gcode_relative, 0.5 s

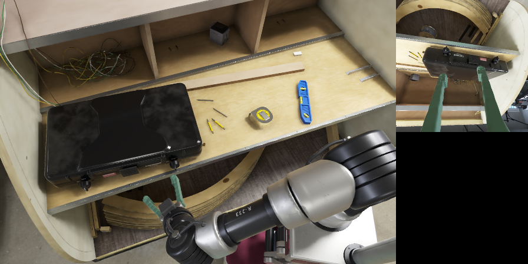R 576 102 212, 45 -60 -66, 68 71 -18, 78. Camera 428 343 951, 9 -52 -85, -99 -16 -1

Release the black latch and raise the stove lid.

G91 G1 X74.2 Y-15.1 Z-84.0 A-7.1 B-14.1 C-11.0 S78.0
